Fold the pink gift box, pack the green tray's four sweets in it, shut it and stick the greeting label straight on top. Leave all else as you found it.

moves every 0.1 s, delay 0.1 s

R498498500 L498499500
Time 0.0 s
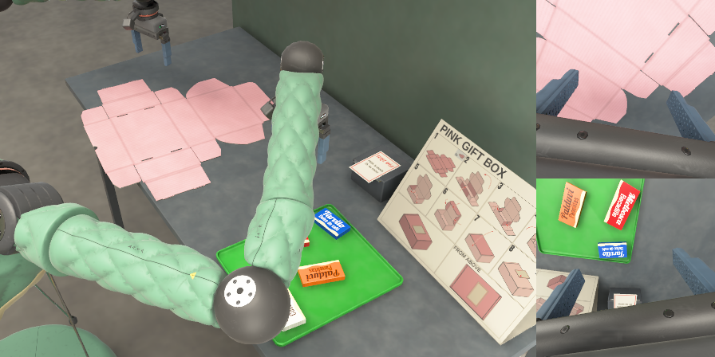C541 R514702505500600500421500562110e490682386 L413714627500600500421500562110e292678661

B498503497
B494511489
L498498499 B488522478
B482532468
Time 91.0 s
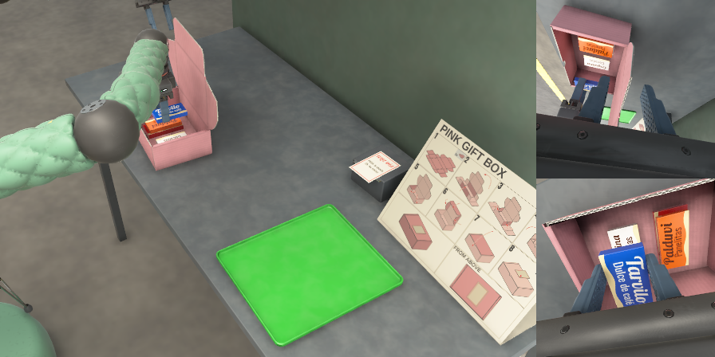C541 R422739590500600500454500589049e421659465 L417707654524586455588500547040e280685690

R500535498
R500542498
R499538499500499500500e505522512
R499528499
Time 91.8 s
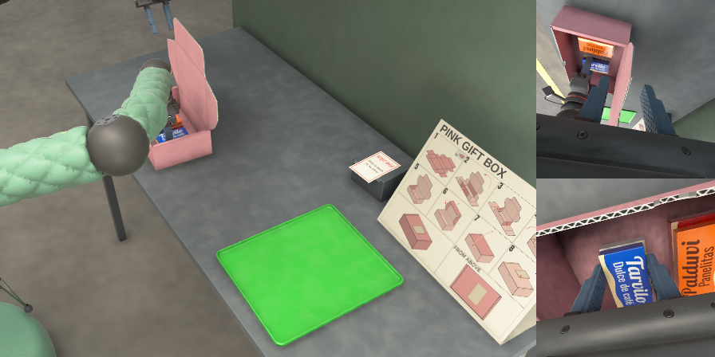C541 R422761590501600500453500589063e424669468 L417707654524586455588500547040e280685690

hold
R499496499
R499485499
R498471497
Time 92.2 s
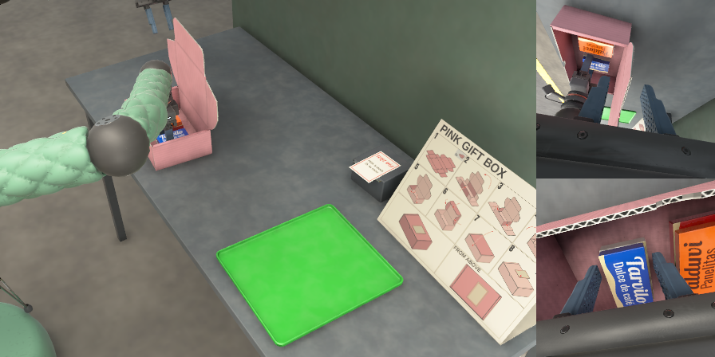C541 R422761589501600500453500589064e424669467 L417708654524586455588500547040e280685690

R498453494e496483494
R500443488500502501497e495480487
R509443476502513505500e496483474
R519452463503526510500e498492459
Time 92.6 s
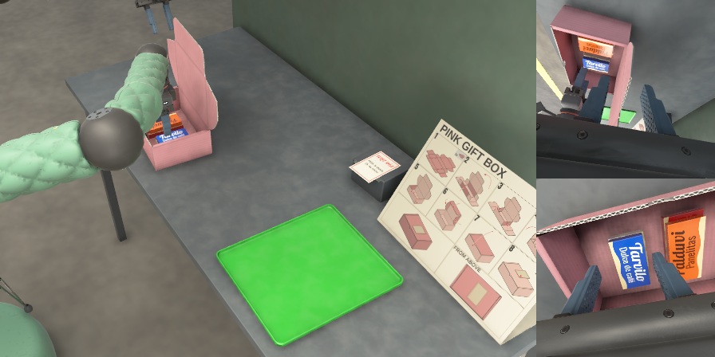C541 R421745587501600500454500589064e422661463 L417707654524586455588500547040e280685690

R527461455504536514497
R530465453505542515500
R530468453505543516497e496507446
R531465457505543516500e494505451
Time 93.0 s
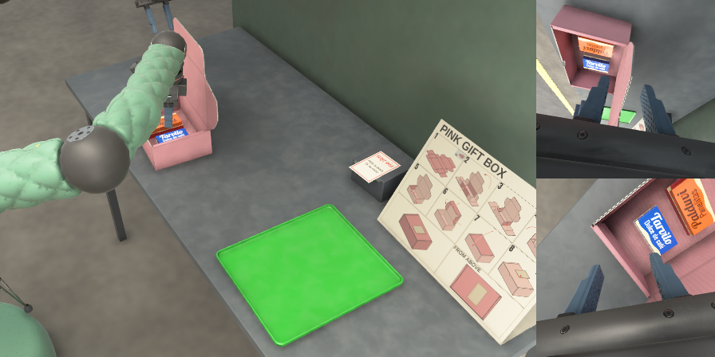C541 R431728571486599509500491600058e421659441 L417707654524586455588500547040e280685690

R537462470505544516497e494502465
R543461486505543516500
R549463505505544516497
R549470518504542515500e504499518
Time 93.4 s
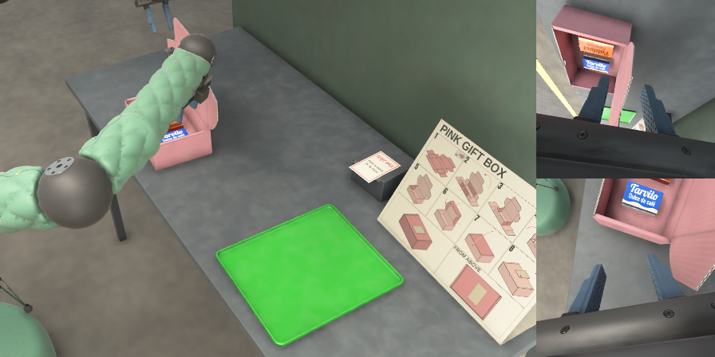C541 R446713559475592529559491580052e417659423 L417707654524586456588500547040e280685691

R536487526503529510497e507500529
R521501525502515505500e508505530
R508506517501505501497
R502502506
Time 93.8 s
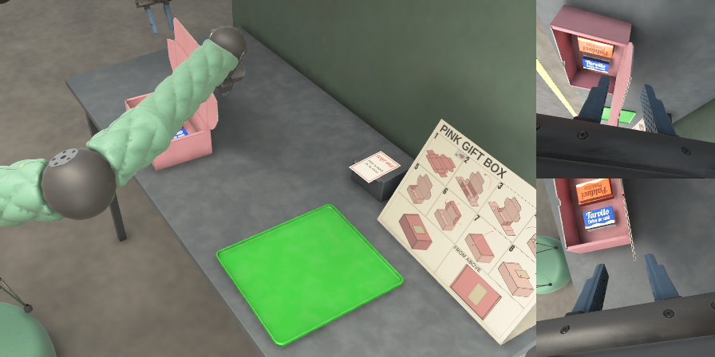C541 R462707567476587543588500547046e418658429 L417708654524586455588500547040e280685690

R499498500500500499497
hold
R498501500500499500486 L500500498500500500486
R495512506 L504512492
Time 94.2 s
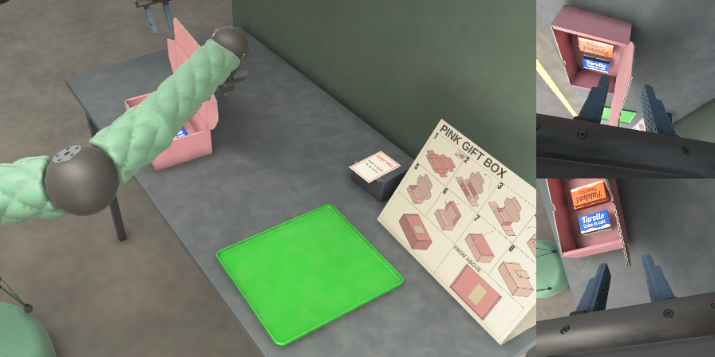C541 R463707569477587544589500546040e419658430 L417707654524586455588500547040e280685690

R492524513 L509524486501501500500
R490532517 L511532482
R491530515501499500474e508514519 L510530483501500500474e516512496
R493518509e506510515 L506518488
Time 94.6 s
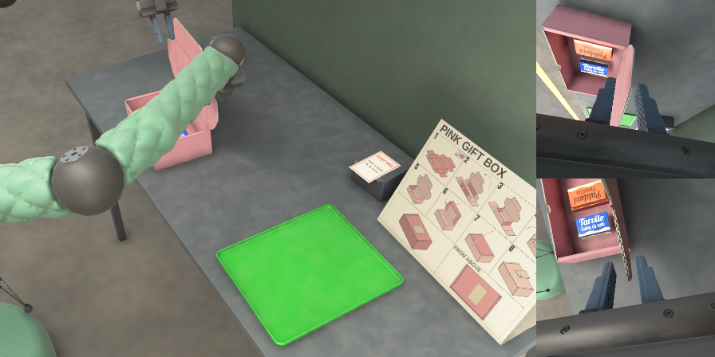C541 R460718575477587544588500547016e421662435 L421718649523587456588500547016e284690690

L501505494500500499500
R497502501 L500502495
R498502502500501500500 L501502496500499500500
R496502501500507500500 L500502495500494500500
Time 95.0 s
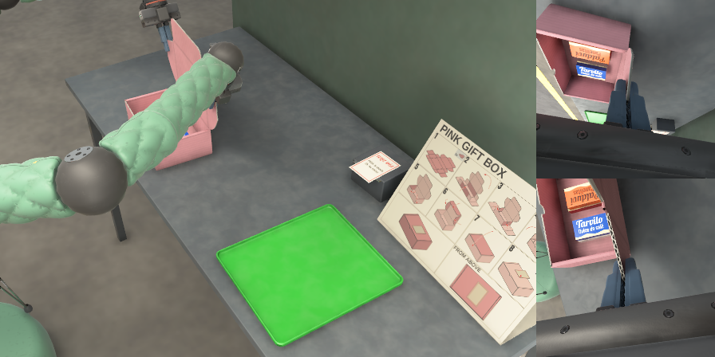C541 R459720576477587544588499547002e421662435 L421720648524587456588499547002e283690690

R493502500500514500500 L497502493500486500500
R489502499500524500500 L494502490500477500500
R486502499500530500500e490476494 L492502488500469500500e483493504
R484502500500535500500e485464499 L492502486500465500500e485488503
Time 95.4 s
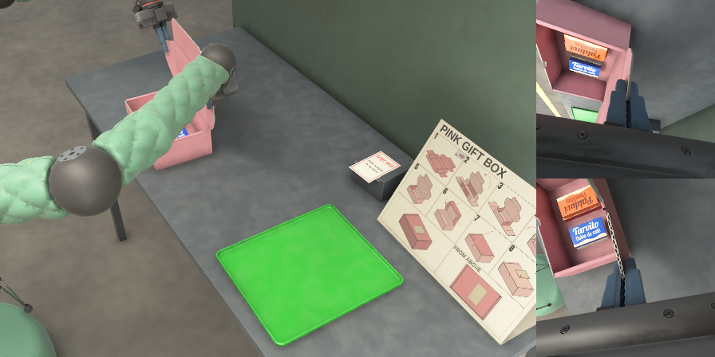C541 R458720575485587548595500530002e419659431 L420720647531587461579500562002e279689691

R483502502499536500500e482456509 L493502485500463500500e490486501
R484502504499537501500e479449521 L495502484500463500500e498485498
R484502505499536501500e475443534 L497502484500464500500e506484496
R484502507499535501500 L499502485500464500500e513485494
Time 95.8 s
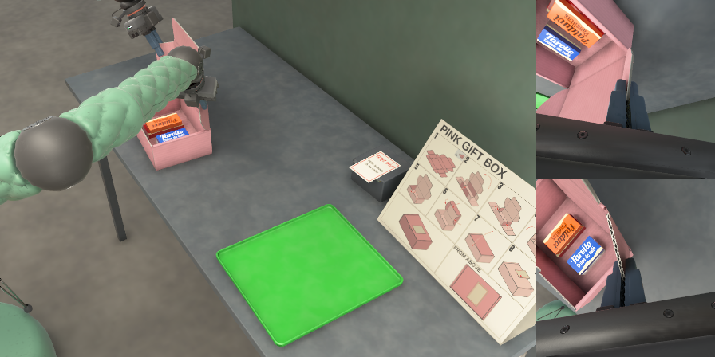C541 R452720575511586550598500479002e410640430 L416720642547586482538499593002e271683693

R485502508498535501500e470447554 L500502485500464501500e521485491
R487502509498535501500e479466551 L501502485500465501500e527484489
R489502509499532501500e497493538 L503502486500467501500e531485487
R491502509499529501500e510510528 L504502488500470501500e531488487
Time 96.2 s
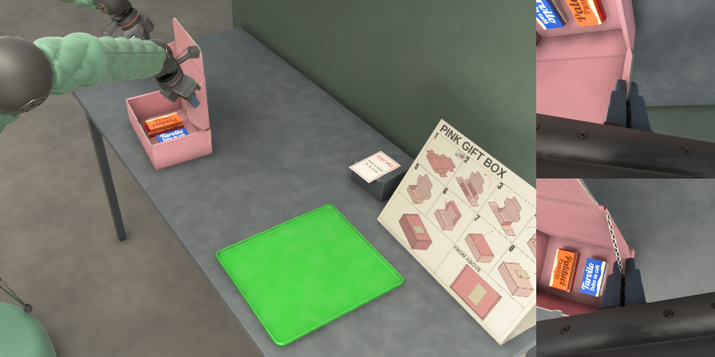C541 R447720577534586538574500433002e397616447 L416720636550586507487500599002e276675690

R493502508499525501500e516518522 L504502490500474501500e530491487
R495502506500516501500e516519515 L503502493500482501500e523495490
R496502503500510501500e513517510 L501502496501489500500
R493504499502504497500e512516501 L495504496502495496500
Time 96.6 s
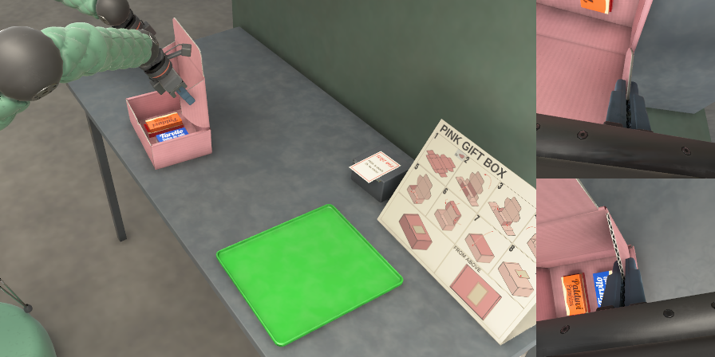C541 R445720581546586523546500411002e399618455 L417720632545586524453500588002e285670685

R488507495505501491500e514518493 L490507495505498491500
R484510492507500486500e520526486 L485510493508499486500
R484512491508499484500e526537485 L484511492509499484500
R485515491510499482500e531548485 L485513492511499482500
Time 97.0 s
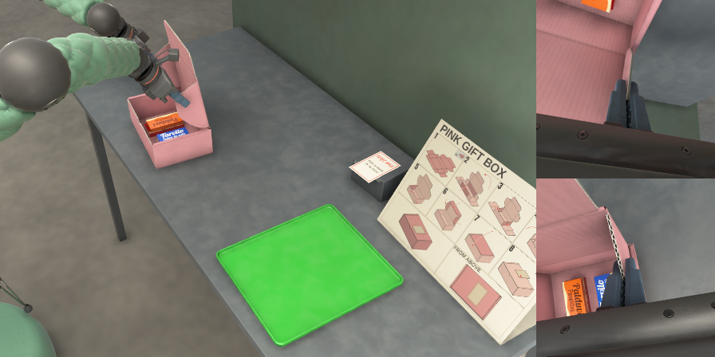C541 R441722580557578527542500409002e402623451 L414722630554578531449501586002e282671687

R487515492510500482500e532553488 L486513492511499482500
R488515492510501482500e526546497 L487513492511500482500
R489515493509500483500e518533505 L488513493510500483500
R490513494508500485500e513524511 L490512495509500485500
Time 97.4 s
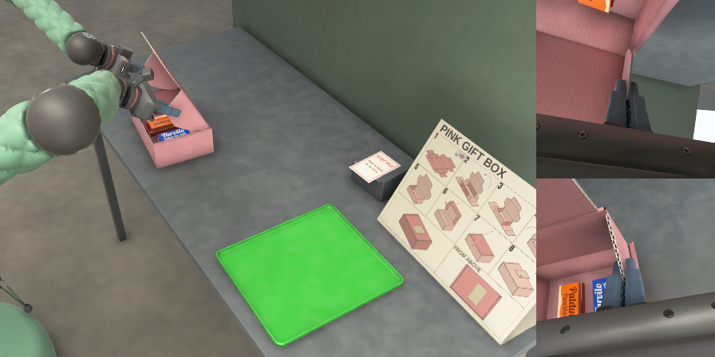C541 R435728577575556536543501410002e413640445 L409728627572556541449502586002e278678690

R492512495507500487500e511521513 L492510495508499487500
R494509496506500491500 L494507496506499490500
R496505497504500494522 L497503497504499494500
L498501498502500497500
